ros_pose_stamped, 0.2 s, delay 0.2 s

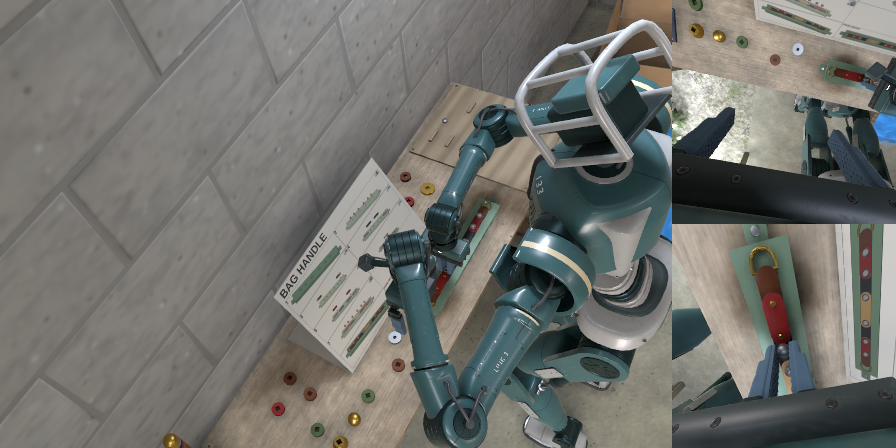R 315 117 40, 0 1 -100, 100 0 0, 13. L 250 343 293, 0 0 -100, 0 -100 0, 110. Base. Camera -143 828 1493, 44 -39 -81, -83 -53 -19
right_pose: {position: {x: 0.3152, y: 0.1172, z: 0.0404}, orientation: {x: -0.706, y: -0.709, z: -0.004, w: 0.002}}
right_gripper: {position: 0.0135}
left_pose: {position: {x: 0.2498, y: 0.3435, z: 0.2931}, orientation: {x: 1.000, y: 0.001, z: 0.000, w: 0.000}}
left_gripper: {position: 0.1100}
base: {forward: 0.0000, left: 0.0000, turn_left: 0.000}

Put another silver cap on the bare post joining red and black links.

right_pose: {position: {x: 0.3156, y: 0.1290, z: 0.0296}, orientation: {x: -0.706, y: -0.709, z: 0.001, w: 0.003}}
right_gripper: {position: 0.0000}
left_pose: {position: {x: 0.2498, y: 0.3437, z: 0.2930}, orientation: {x: 1.000, y: 0.001, z: 0.000, w: 0.000}}
base: {forward: -0.0001, left: 0.0000, turn_left: 0.000}
